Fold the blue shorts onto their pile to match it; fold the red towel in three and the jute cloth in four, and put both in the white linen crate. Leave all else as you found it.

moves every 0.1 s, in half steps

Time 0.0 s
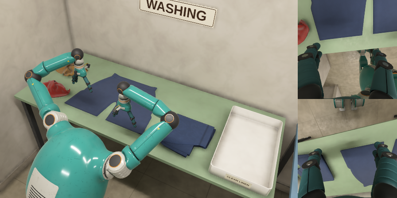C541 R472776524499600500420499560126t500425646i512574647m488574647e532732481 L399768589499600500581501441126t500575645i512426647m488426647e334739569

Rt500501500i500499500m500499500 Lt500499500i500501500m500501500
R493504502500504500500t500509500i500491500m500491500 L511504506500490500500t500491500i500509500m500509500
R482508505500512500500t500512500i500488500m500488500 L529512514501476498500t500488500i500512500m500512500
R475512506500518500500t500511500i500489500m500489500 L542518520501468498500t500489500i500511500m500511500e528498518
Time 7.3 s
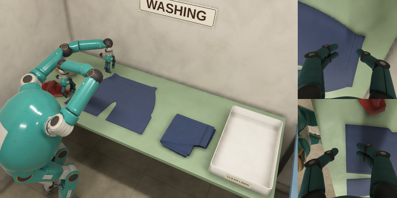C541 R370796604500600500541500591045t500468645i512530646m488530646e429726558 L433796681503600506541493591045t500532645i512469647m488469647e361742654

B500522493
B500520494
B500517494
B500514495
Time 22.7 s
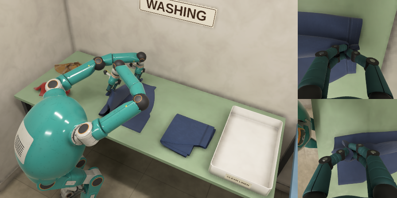C541 R444775589470594516545500589000t500497645i512511647m488514647e497733513 L487804663491597522546484588000t500505642i512492645m488493645e423750627

B515471499
B513474499
B512478500
B510482500
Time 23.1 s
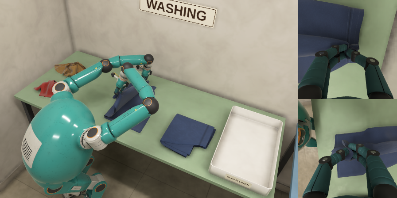C541 R457775582469594516546500589000t500497645i512511647m488514647e509733507 L500804656491597522546484587000t500505642i512492645m488493645e435750621

B508486499
B505490500
B502495500
hold
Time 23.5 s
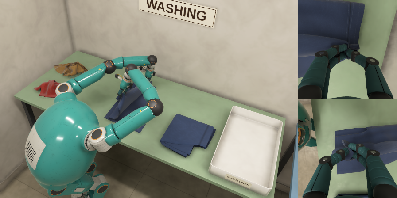C541 R463775580469594516546500589000t500497645i512511647m488514647e513733505 L506804653491597522546484587000t500505642i512492645m488493645e440750619

hold
hold
hold
hold
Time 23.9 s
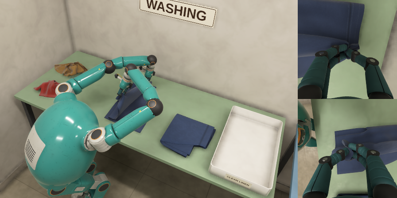C541 R462775580470594516546500589000t500497645i512511647m488514647e513733505 L505804653491597522546484587000t500505642i512492645m488493645e440750619

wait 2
R500500500 L500500500
R505502497501500503500 L500500500502500501500
R520512490505500510500 L500502500511500504500
R536524480510500520500 L499504497518500508500
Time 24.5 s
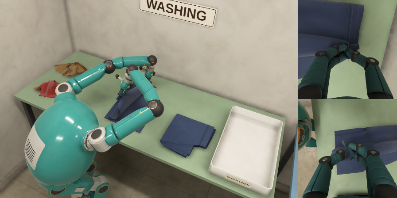C541 R464776579467593517546500589000t500497645i512511647m488514647e515735502 L505804654490596526546482587000t500505642i512492645m488493645e440750619

R542530476513500525500 L499506496522500509500
R541530478513500525500 L499506496524500510500
R538532479511498523500 L499506497524500510500
R538534481511498523500 L499506497522500509500
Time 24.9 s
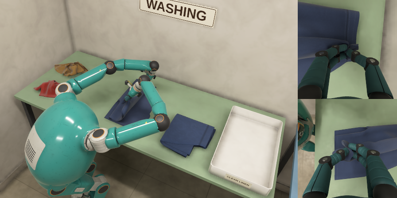C541 R473783574450583525545500589000t500497645i512511647m488514647e523748489 L505805653482589542548471583000t500505642i512492645m488493645e442749615

R536536480511500525500 L499508496522500509500
R533538482511500525500 L499510496524500510500
R533538482511500523500e509546453 L501510498524500510500
R533540483511500523500e506544458 L501510498522498509500
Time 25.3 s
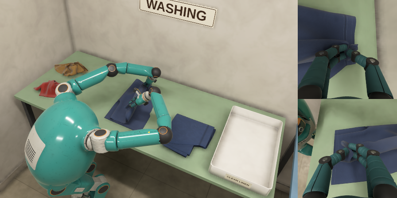C541 R480791570436570532545500589000t500497645i512511647m488513647e526759478 L505807653476579556550460577000t500505642i512492645m488493645e445751611

R531542483511500523500e504548463 L499510497518498508500
R529544482510500520500e502546469 L501512498516500508500
R528544484511500518500e500544468 L501512498516500508500
R526548485510500520500e499546479 L501516496516500508500
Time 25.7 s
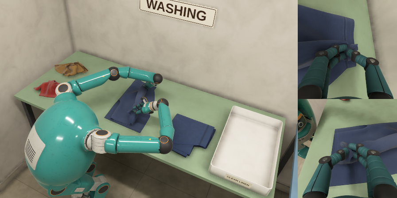C541 R486800567426557537545500589000t500497645i512511647m488514647e527769471 L505809652471569566552454572000t500505642i512492645m488493645e449755606

R528548486508500520500 L503514499518500508500
R526550485508500520500 L503514499518502508500
R521554486510500520500 L501516498516502508500
R519548487509500518500e492562491 L501514498515500505500
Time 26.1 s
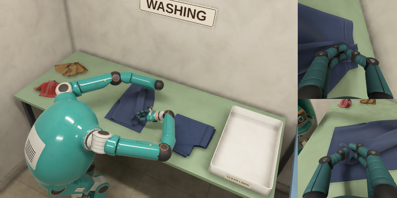C541 R491810564420544541545500589000t500497645i512511647m488514647e526780467 L505811652468560574555449566000t500505642i512492645m488493645e452761601

R511528491e494544494 L502510501510500503500
R503510497501498503500e498516499
hold
R498500499
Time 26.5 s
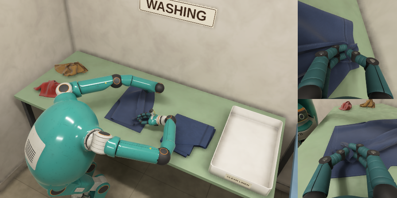C541 R493815563417537542545499590000t500497645i512511647m488514647e525786466 L505813651467555577556446563000t500505642i512492645m488493645e453764599

R499500497498500499500
Rt500517490i500485493 Li500512495
R499498497t500506495i500493496m500492496 L500498506t500498498i500504498m500502498
R497498495t500485500i500510499m500507499e497506495 Lt500515502i500488501m500486501
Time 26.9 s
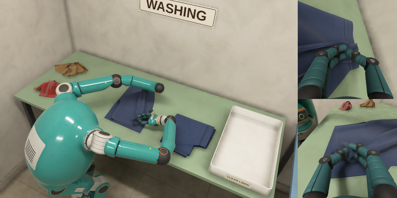C541 R493815563417537542545499589000t500497645i512511647m488514647e525786466 L505813651467555577556446563000t500505642i512491645m488493645e453764599

R497498495t500472501i500521500m500517500e496512492 L502500507t500527503i500477501m500475501
R497498495t500468501i500523501m500519500e497510495 L502498507t500529503i500476501m500474502
R497496495t500478501i500516501 Lt500518502i500483501m500478501
R499494496t500491500m500507500 L500496500i500493500m500485500
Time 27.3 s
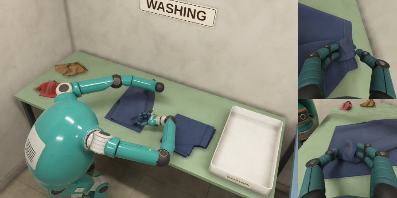C541 R493814562417537541545500589047t500467645i512531647m488532647e524788465 L506812653467555577556446563046t500533645i512469647m488470646e453765599

R499494496 L500496500m500489500
R499494496 L502496501
R499494496m500499500 L500496500
R499494496 L500496500m500497500
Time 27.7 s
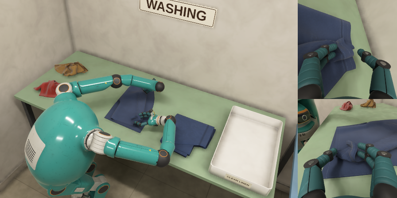C541 R493813561417538541545500589051t500465646i512533647m488534647e524787464 L506811653467555577556446563053t500534646i512467646m488462646e453764599

R499494496 L500492500m500499500
R501492496 L500492500m500501500
R506490494499500497500 L503490499499500497500m500503500
R512488489497500495500 L504486495497500497500m500505500
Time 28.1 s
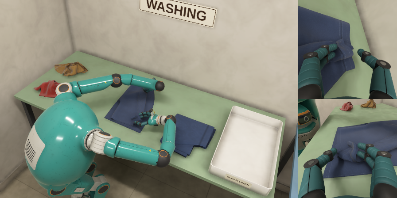C541 R493811560417538541545500589050t500465646i512533647m488533647e524786463 L506810653467555577556446563053t500534646i512467646m488461646e453763599

R520486483496500492500 L508480488496502494500m500505500
R530482480496500492500 L512476483494502494500
R532478481497500491500 L510474482494502494500
R531476483495500490500 L506474483494502494500
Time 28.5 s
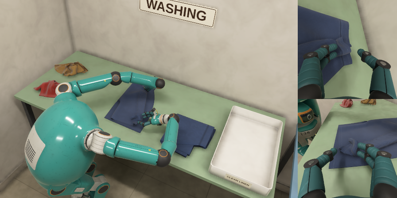C541 R499808556420544540545500589050t500465646i512533647m488533647e525781461 L508805649471560575555446564051t500534646i512467646m488466646e452758599

R527474488492500485500 L501472485490502491500m500501500
R521474492490500480500 L494474487485502489500
R518470495489500477500 L490474486482502490500
R517468499489500477500 L486472485482502490500
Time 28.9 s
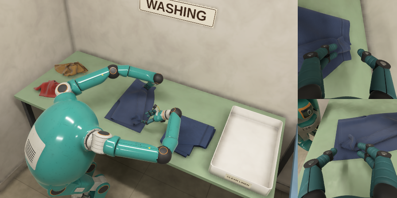C541 R504802554427558537545500589050t500465646i512533647m488533647e525774461 L507799646477569569552449568050t500534646i512467646m488467646e447747604

R518466504489500477500 L484472484482502490500
R517464506489500477500 L480472483483502488500
R516462509489500477500e503456528 L477472482481502487500
R513462511488500479500e503462530 L476472484482502490500
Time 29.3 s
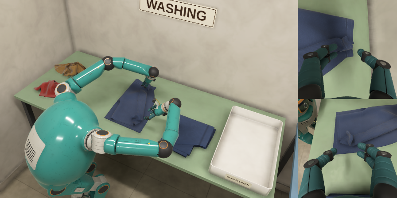C541 R508794555438572531545500589050t500465646i512533647m488533647e526766465 L503794642485579560549454574050t500534646i512467646m488467646e439737612

R508476507492500487500e501478517 L484482491489500494500
R503494503 L495496496
hold
hold
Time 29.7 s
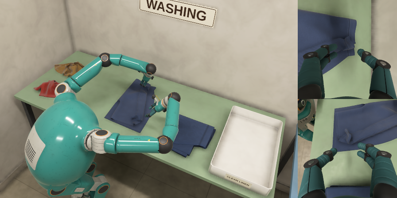C541 R510791556443577529545500589050t500465646i512533647m488533647e526763468 L501791640487582556548456576050t500534646i512467646m488467646e436734615

hold
hold
L499502502
hold
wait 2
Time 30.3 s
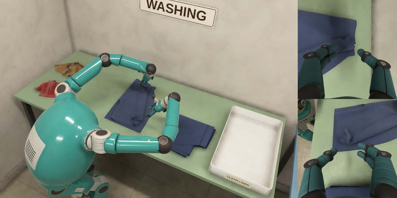C541 R510791556442577529545500589050t500465646i512533647m488533647e526763468 L501792641487582556548456576050t500534646i512467646m488467646e436734615

R478502522497500491500t500492500i500508500m500509500 L486504512490502492500t500508499i500491500m500492500
R456506544491500482500t500484500i500517500m500517500 L474510523477504486500t500516499i500483500m500484500
R446508554489500477500t500476500i500524500m500524500 L465510529472504482500t500516500i500483500m500484500
R452510550489500477500 L468514525472502482500t500511500i500489500e433492558
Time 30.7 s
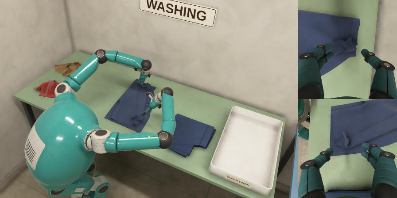C541 R502793563451584524545500589078t500452646i512547647m488547647e526761476 L496794644495589545546462580075t500547645i512454647m488455647e426733624

R456512544490500480500 L472514522474502483500
R457514543490500480500 L474514523475504481500
R458516543490500480500 L474516523475504481500
R459516541490500478500 L476516522474504483500
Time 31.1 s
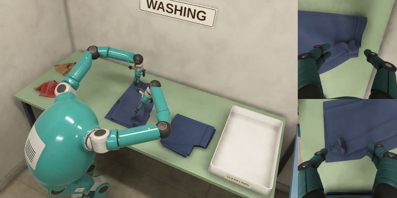C541 R493796573465592517545500589099t500441646i512558647m488557647e525758491 L491797649509596527543472586084t500551646i512450647m488450646e412734636

R461518536490500478500 L479520520474504483500
R462520532490500480500e481476559 L481520519474504483500
R465520531490500480500 L482520517474502483500
R465520529490500480500 L482520517474502483500
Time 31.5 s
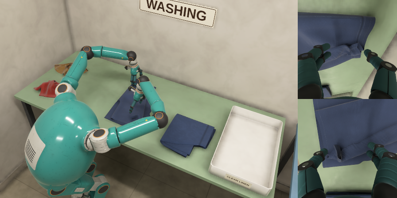C541 R485800580480598510545500589100t500441646i512558647m488557647e520753504 L487802652522597507543484589084t500551646i512450647m488450646e400739643

R466524527491500482500 L484522518478502484500
R464528526492500485500 L486528518481502487500
R467532525494500487500 L489528515481504487500
R472532522494500487500 L489530513483504488500
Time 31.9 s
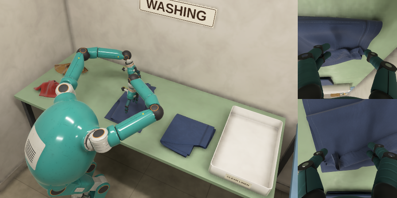C541 R477806585492600504545500590100t500441646i512558647m488557647e515753516 L484807655532594491544493590084t500551645i512450647m488450646e392746648

R478532516494500487500 L492528512484502491500
R487530508496500488500 L496524507485502493500
R497528503 L501520503491500495500
R503526499 L506520500497500497500
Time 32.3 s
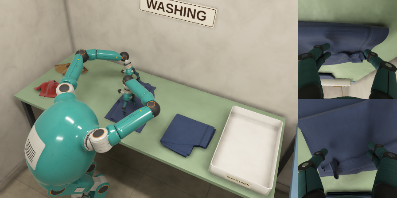C541 R474813588500600500545500589100t500441646i512558647m488557647e511754523 L483813656538591482544500590084t500551645i512450647m488450646e389750649

R506524496 L510518495
R508520496 L513514494
R510512495 L513508494
R515504492 L515504494
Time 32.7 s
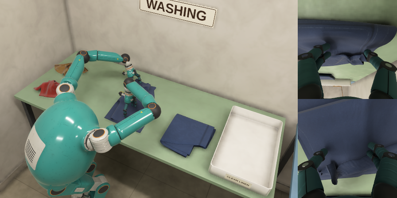C541 R476817587500600500545500589100t500441646i512558647m488557647e513756522 L485816655538591481545500589084t500551645i512450647m488450646e392752649

R521500486 L522500490e523492493
R529500482 L529500488e528496492
R535500478 L533500488e532500492
R539500477 L534502486
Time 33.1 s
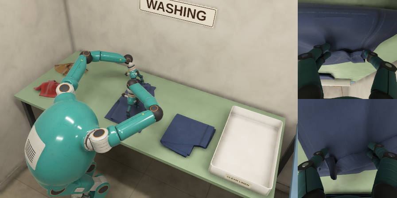C541 R482817583500600500545500589100t500441646i512558647m488557647e516757516 L491816653538591481545500589084t500551645i512450647m488450646e397752648

R540500475e516494465 L537500485
R542500474 L537500485
R540500473 L537500485
R538502475 L536502487
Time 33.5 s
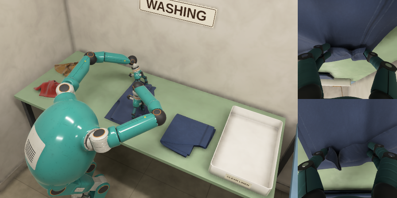C541 R491817578500600500545500590100t500441646i512558647m488558647e519756508 L499816650538591481545500589084t500552645i512450647m488450646e405752645

R537500476 L534500486
R537500476 L532500485
R536500474 L534500486
R537500472 L533500488
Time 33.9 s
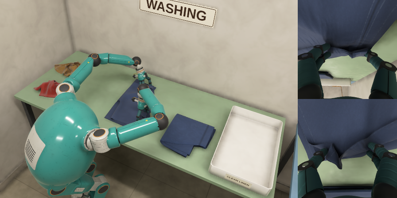C541 R498817573500600500545500590100t500441646i512558647m488558647e522757501 L506816648538591481545500589084t500552645i512450647m488450646e412753643

R537500472 L533500488
R535500471 L533500488
R534500473 L534500486
R532500475e504492468 L534500486
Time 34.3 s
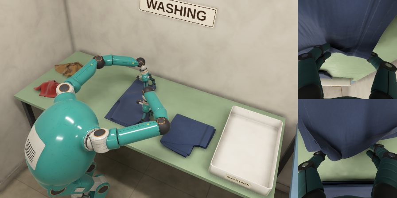C541 R507817566500600500545500590100t500441646i512558647m488558647e524757493 L514816644538591481545500589084t500552645i512450647m488450646e420755639

R530500474 L532502487
R527498475 L527500488
R523498480 L525498487
R520496483 L523494487503498499500
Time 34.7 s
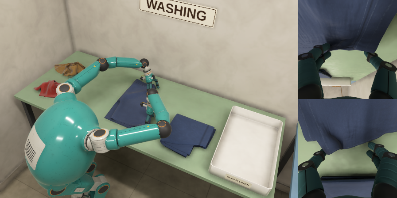C541 R513817561500600500545500590100t500441646i512558647m488558647e525756487 L521816642538591481545500589084t500552645i512450647m488450646e426757634

R518476485 L518478483506498494500
R514452488 L514456477509498490500
R509430490 L507438473510498489500
R508424490 L505432472509496490500
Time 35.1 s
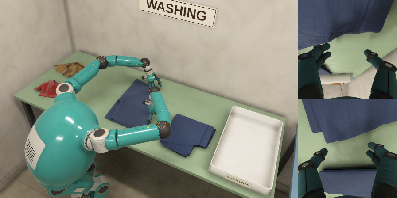C541 R516808558500600501545500589100t500441646i512558647m488558647e525753484 L524807637544589488543491590084t500552645i512450647m488450646e425751634

R504450493 L502456482506498494500
hold
L499502502500500500500
L501500503
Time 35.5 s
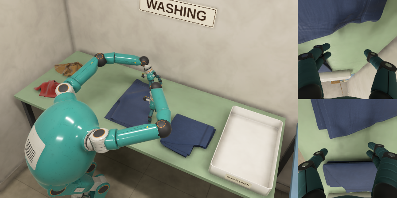C541 R517801557500600500545500589100t500441646i512558647m488558647e524750483 L524802635546588491542488590084t500552645i512450647m488450646e423747634

R497504503 L498498499t500493500i500504500m500505500
R485526514508500494500 L482494496501500504500i500505500
R475550524518500491500e504516495 L465488497502500507500m500505500
R476554522520500490500e504514489 L456486494501500509500t500498500i500505500m500504500
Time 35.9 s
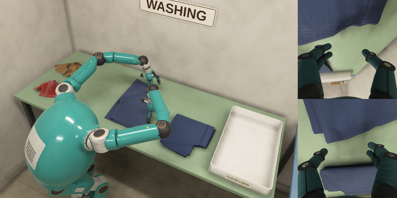C541 R514807560504600506544493589100t500441646i512558647m488558647e525752483 L520800635544589491542488590074t500546645i512454647m488454646e421744635

R483544513520500492500 L454488491501500509500
R492534506512500496500 L456488492501500509500
R497528501 L456490492503500511500t500501500m500502500
R499522502 L456490492503500511500t500493500i500506500m500507500
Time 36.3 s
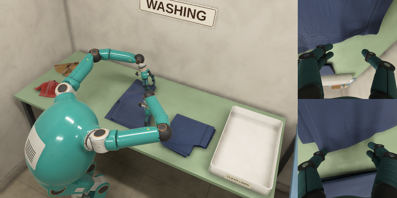C541 R512815562508599515544483588100t500441646i512558647m488558647e525755481 L510798633538592493542490590071t500545646i512457647m488457646e414740637

R500518500 L456492492501502509500t500498500i500502500m500502500
R500512500 L456492492501500509500t500499500i500499500m500499500e475480505
R500508500 L457494490501500509500e477476501
L459494489501500509500e476482503
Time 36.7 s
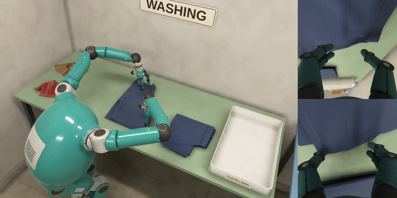C541 R512818563508599515544483588100t500440646i512558647m488558647e526757481 L501796631532595494543491590068t500543646i512458647m488458646e408735638

R499502497 L459496489501500509500t500501500i500499500
R494502494 L457496490501500511500
R489502490 L457496490503500511500
R483502488 L458498488503500509500
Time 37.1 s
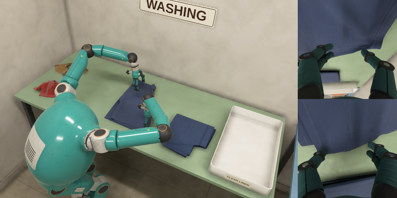C541 R511818561507599515544483588100t500441646i512558647m488558647e526757480 L491796628525597495543493590069t500544646i512457647m488457646e403733639

R482502486 L458498486501502509500
R482502484 L458498488501500509500
R482502484 L460500487501500509500
R483502486 L460502487501500511500
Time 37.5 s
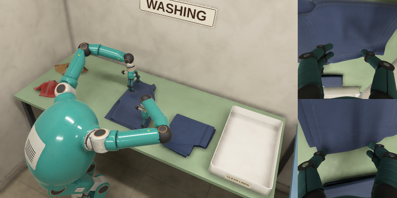C541 R507818558508599515544483588099t500441646i512558647m488558647e526756478 L482795625519598497544495590069t500544646i512457647m488457646e398731640

R487502489 L458504486501500511500
Rt500499499 L458504486503500509500
R497500497 L458504486503500509500
R499490497 L459504484501500511500e484490499
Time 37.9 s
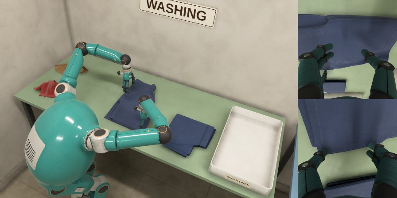C541 R505818557507599515544483588099t500442645i512558647m488558647e526756478 L473796622512599498544496590069t500544646i512457647m488457646e394730640

R500478500 L459506484501500511500
R501466503t500499500 L459508482501500509500e484502505
R502462507500500500500 L459510484501500509500e486512510
R503462518493500502500t500500501 L459510484501500511500e487510508
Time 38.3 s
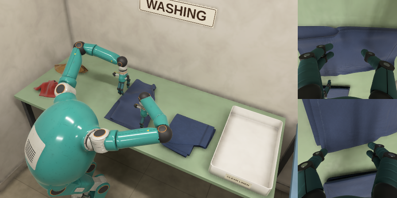C541 R505812557507599515544483588100t500441645i512558647m488558647e525753478 L464798619505600499544498590069t500544646i512457647m488457646e390730641

R504464533488500504500 L461508483501500509500
R502464551487500506500 L476506490
R503464568487500506500 L492502498501500503500
R504464585487500506500e476480599
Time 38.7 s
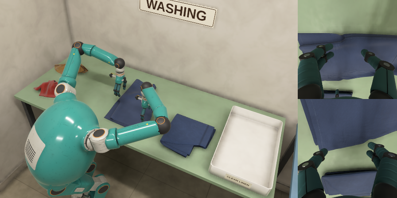C541 R506803568503600506545493589100t500441646i512558647m488558647e523751492 L458799616500600500544500590069t500544646i512457647m488457646e389731642

R502466589487500506500
R500478557
hold
R503500499
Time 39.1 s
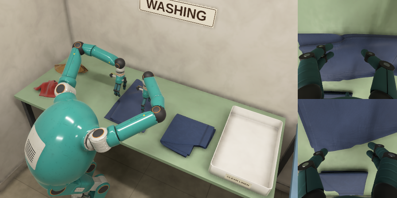C541 R506799580500600500545500590100t500441646i512558647m488558647e518748507 L458799617500600500544500590069t500544646i512457647m488457646e389730642

hold
hold
hold
R499510515t500508500i500492500m500492500 L501514498
